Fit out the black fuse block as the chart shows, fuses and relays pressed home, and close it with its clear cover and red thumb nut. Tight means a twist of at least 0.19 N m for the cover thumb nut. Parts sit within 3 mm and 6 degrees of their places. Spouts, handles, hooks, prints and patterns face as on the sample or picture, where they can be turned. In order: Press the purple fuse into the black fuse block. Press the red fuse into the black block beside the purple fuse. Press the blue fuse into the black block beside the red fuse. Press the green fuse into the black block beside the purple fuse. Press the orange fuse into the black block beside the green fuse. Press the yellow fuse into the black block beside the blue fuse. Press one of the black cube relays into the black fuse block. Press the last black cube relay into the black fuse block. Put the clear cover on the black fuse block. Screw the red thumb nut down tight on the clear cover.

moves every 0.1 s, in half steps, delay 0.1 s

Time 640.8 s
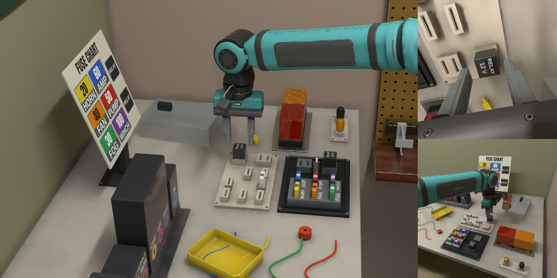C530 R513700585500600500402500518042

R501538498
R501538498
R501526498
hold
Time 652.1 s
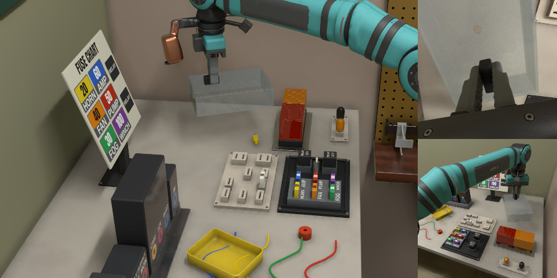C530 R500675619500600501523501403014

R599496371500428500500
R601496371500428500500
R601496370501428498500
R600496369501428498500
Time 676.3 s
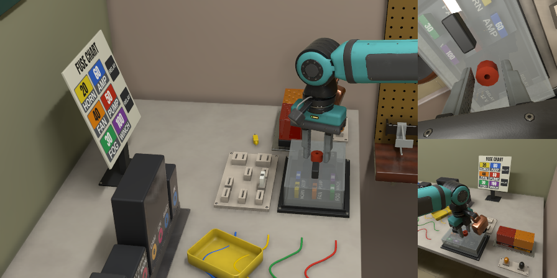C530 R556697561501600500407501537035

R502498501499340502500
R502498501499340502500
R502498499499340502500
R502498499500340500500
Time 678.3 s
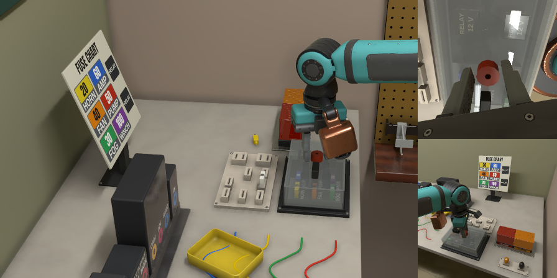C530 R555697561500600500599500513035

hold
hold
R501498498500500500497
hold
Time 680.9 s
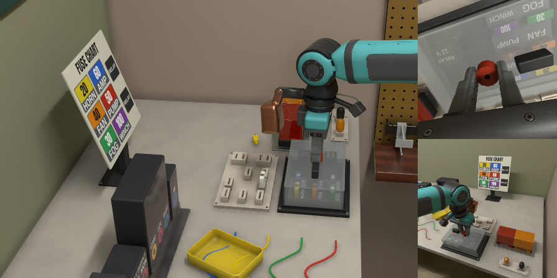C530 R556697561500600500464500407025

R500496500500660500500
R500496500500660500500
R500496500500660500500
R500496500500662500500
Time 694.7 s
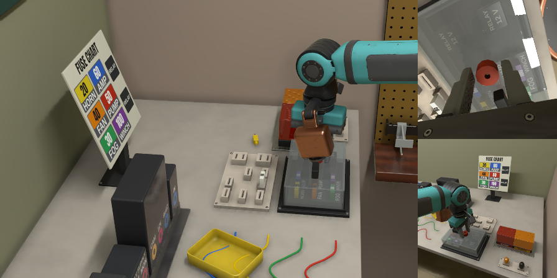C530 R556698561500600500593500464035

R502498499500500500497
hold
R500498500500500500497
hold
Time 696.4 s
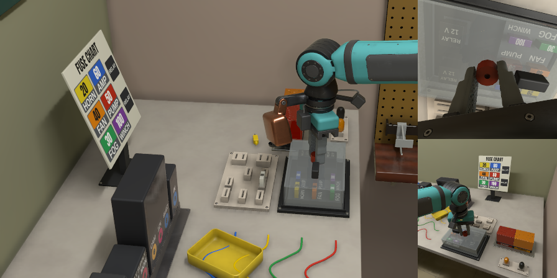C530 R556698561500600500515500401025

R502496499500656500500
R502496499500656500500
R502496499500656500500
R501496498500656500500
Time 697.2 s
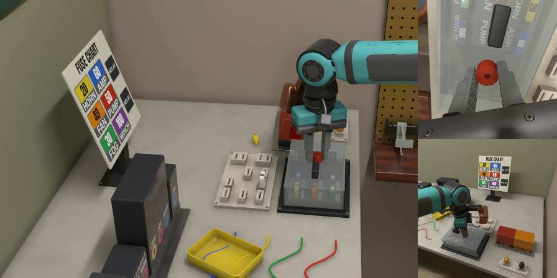C530 R556698561500600500403500477025

R501496498500656500500
R501496498500656500500
R501496498500656500500
R501496498500656500500
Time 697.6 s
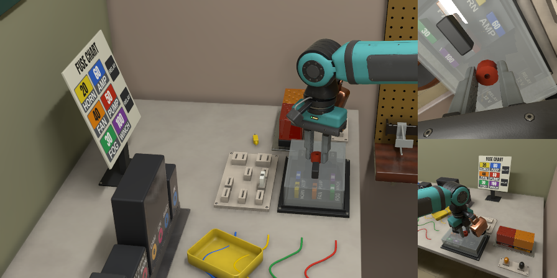C530 R556698561500600500421500561025

R501496498500656500500
R501496498500652500500
R501496498500634500500
R501496498500610500500
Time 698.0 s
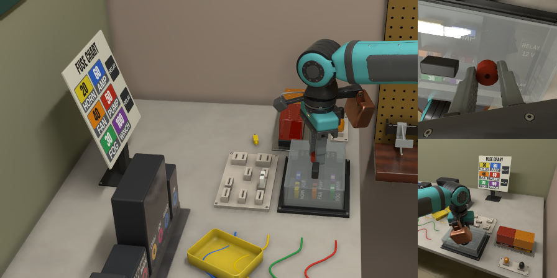C530 R556698561500600500488500599025

R501496498500572500500
hold
hold
hold
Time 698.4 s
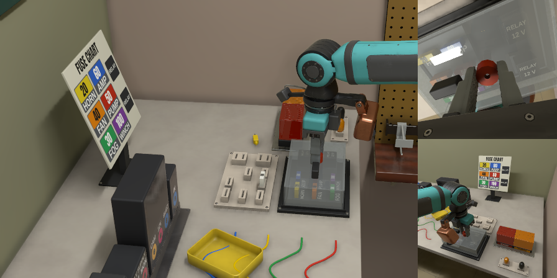C530 R556698561500600500535500594025

hold
hold
R501496498500500500510
hold
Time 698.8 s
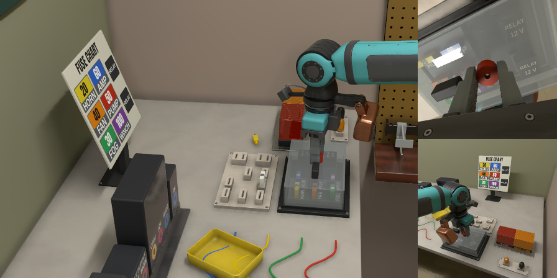C530 R556698561500600500537500593025

hold
hold
R502498501500496500500
R502498501500482500500
R502500501500462500500
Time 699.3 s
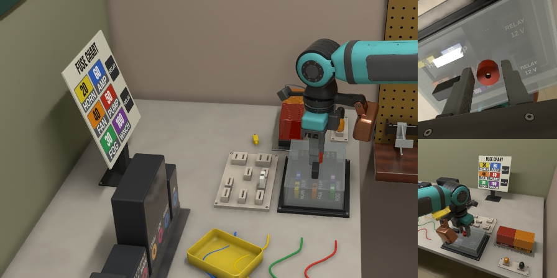C530 R556698561500600500537500593035

R502500499500426500500
R502500499500392500500
R502498499500366500500
R501498498500352500500
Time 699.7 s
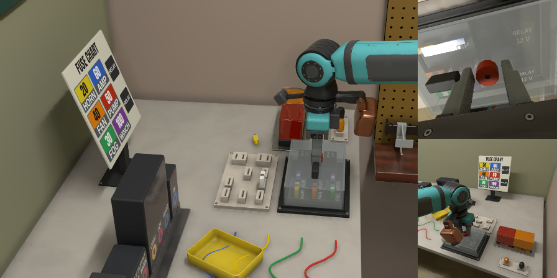C530 R556698561500600500510500600035

R501498498500348500500
R501498498500346500500
R502498499500344500500
R502498499500344500500
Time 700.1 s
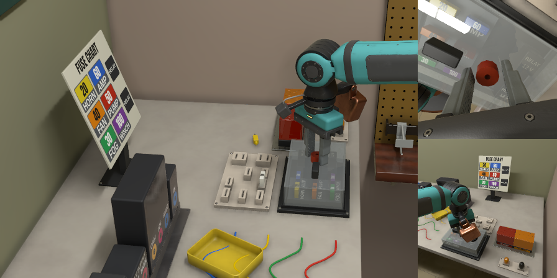C530 R555698561500600500447500585035

R502498501500344500500
R502498501499344502500
R502498501499344502500
R502496499499344502500
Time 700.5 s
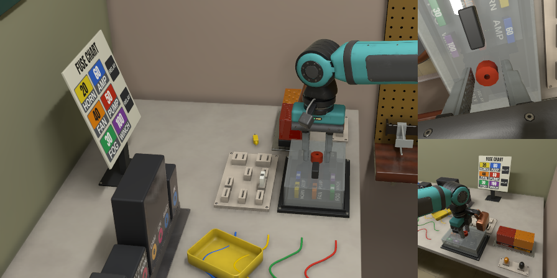C530 R556698561500600500401500512035

R502496499500344500500
R502498499500344500500
R502498499500344500500
R501498498500344500500
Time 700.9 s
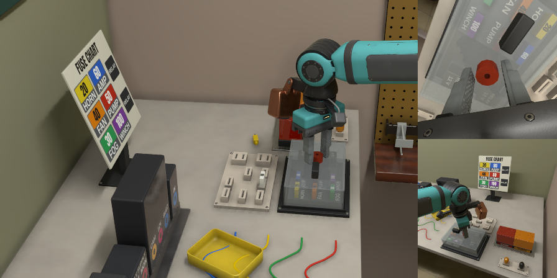C530 R556698561500600500422500437035

R501498498499344502500
R500498500499344502500
R502498501498344499500
R502498501500344500500
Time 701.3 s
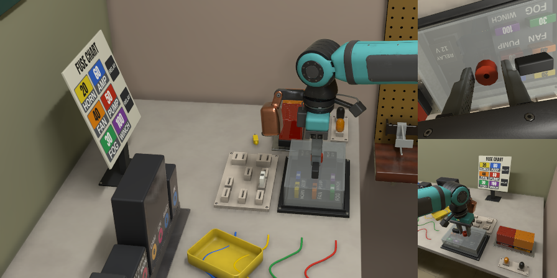C530 R555698561500600500490500400035

R502498499500344500500
R502498499500348500500
R502498499500368500500
R502498501500392500500
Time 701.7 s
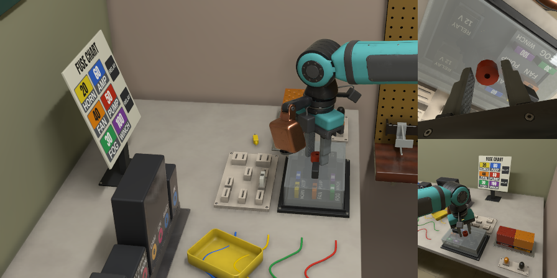C530 R556698561500600500564500423035

R500498500500430500500
R500498500498460499500
hold
hold
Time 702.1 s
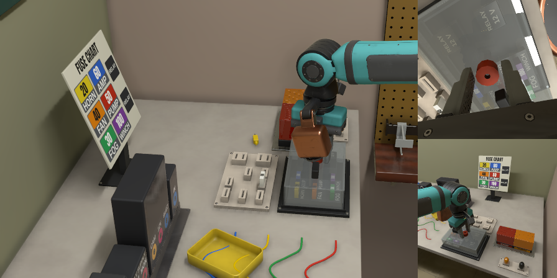C530 R556698561500600500592500460035

R502498499
hold
R502498499502500501496
hold
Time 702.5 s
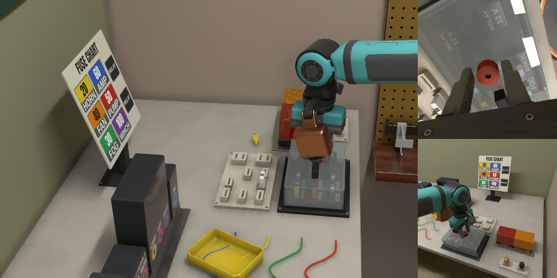C530 R555698561500600499593500463035

R502498499500500500496
hold
R502498499500500500496
hold
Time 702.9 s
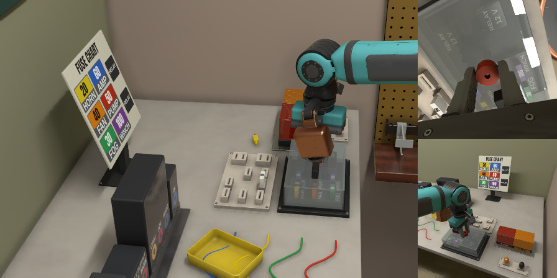C530 R556698561500600500593500463027

R501498498500500500496
hold
R500498500500504500496
R500498500500516500500
R502498501500538500500
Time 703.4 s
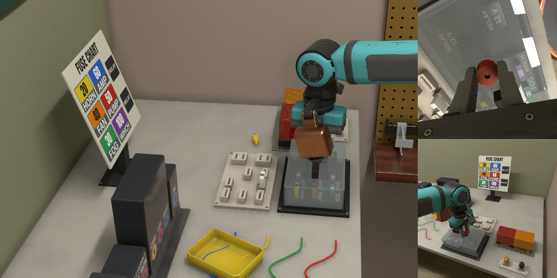C530 R556698561500600500593500462025

R502498501500572500500
R502498499500606500500
R502498499500630500500
R501498498500644500500
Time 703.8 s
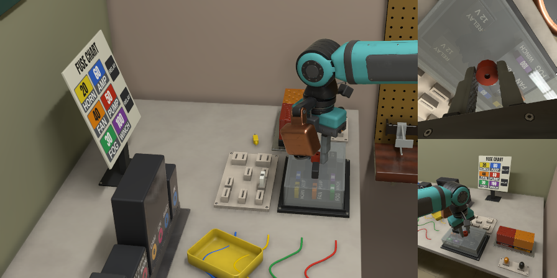C530 R556698561500600500574500433025

R502498499500648500500
R502498499500650500500
R502498499500650500500
R502498499500650500500
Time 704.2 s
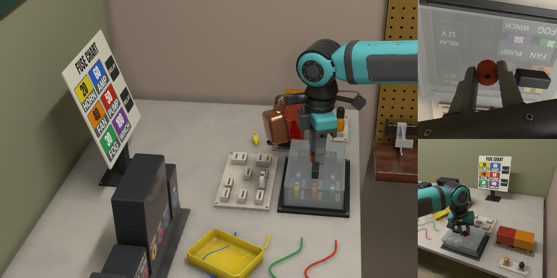C530 R556698561500600500508500400025

R502496499501650498500
R502496499501652498500
R501496498500652500500
R500498500500652500506
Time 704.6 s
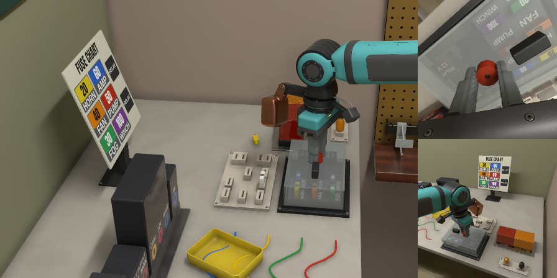C530 R556698561500600500445500417025

R501498498500652500500
R502498499500654500500
R501498498501656498506
R501498498501652498500
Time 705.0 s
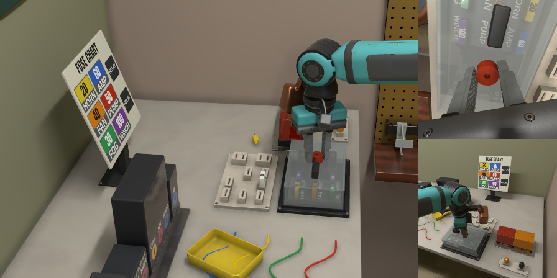C530 R556698561500600500401500487027

R500498500500632500506
R500498500500608500500
R501498498500580500500
R501498498500556500500
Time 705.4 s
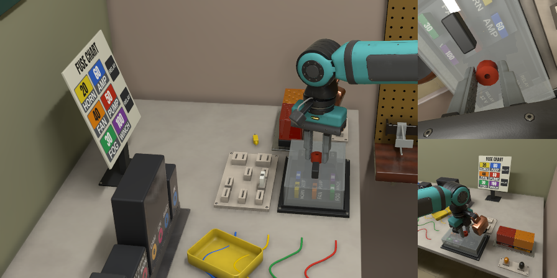C530 R556698561500600500413500550027

R501498498500536500500
hold
R502498501500512500500
R502498501500506500506
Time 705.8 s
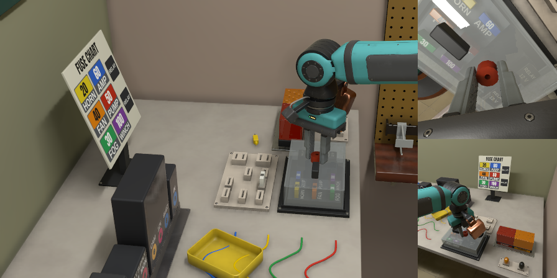C530 R555698561500600500425500566025

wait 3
R502498501500500500506
hold
hold
R502498501500528500500
R502498501500554500500
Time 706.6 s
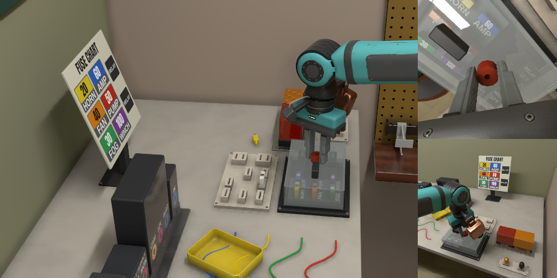C530 R556698561500600500426500567025

R502498499500564500500
R501498498500554500500
R499498498500538500500
R501498498500524500500
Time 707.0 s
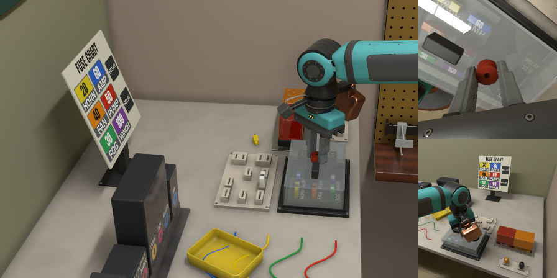C530 R556698561500600500444500583026

R500498500500514500500
hold
hold
hold
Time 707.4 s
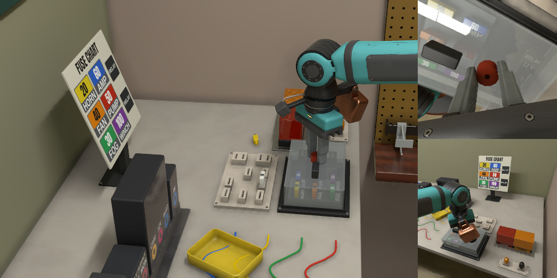C530 R556698561500600500452500587026

R502498499500504500519
hold
hold
R502496499
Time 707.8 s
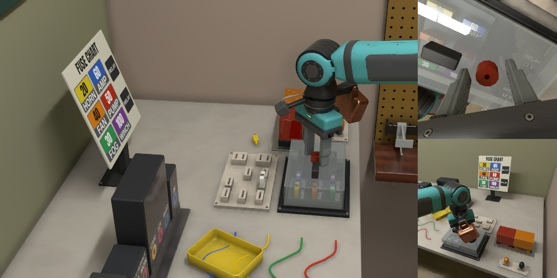C530 R555698561500600500453500588045

R502494499
R502482501
R502466501500500500504
R502442501
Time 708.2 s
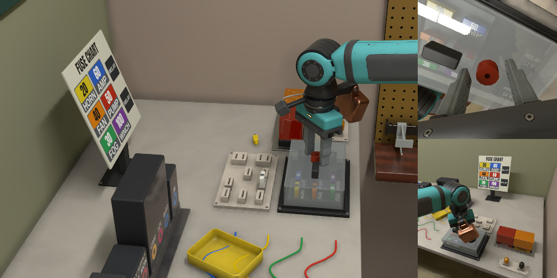C530 R556697561500600500453500588045

R501422498502500501513
R501412498
R501412498500500500508
R502422499
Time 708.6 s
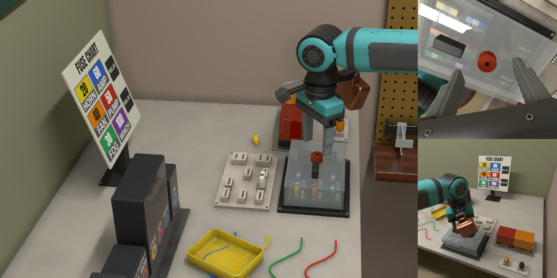C530 R556690561500600500453500588062

R502436499
R502456499500500500500
hold
hold
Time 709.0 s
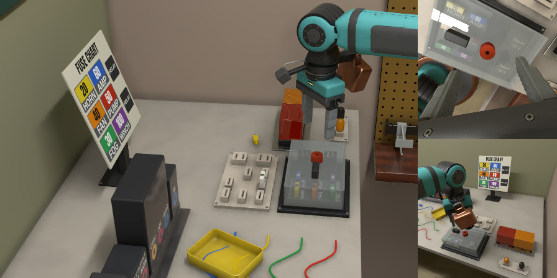C530 R556678561500600500453500588070

hold
hold
hold
hold
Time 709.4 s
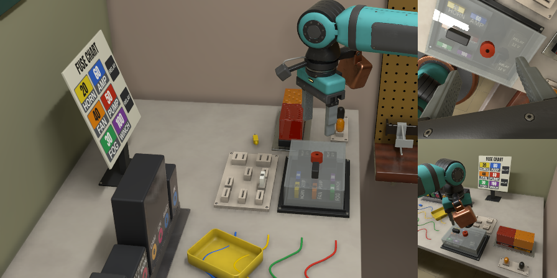C530 R556677561500600500453500588070

hold
hold
hold
hold
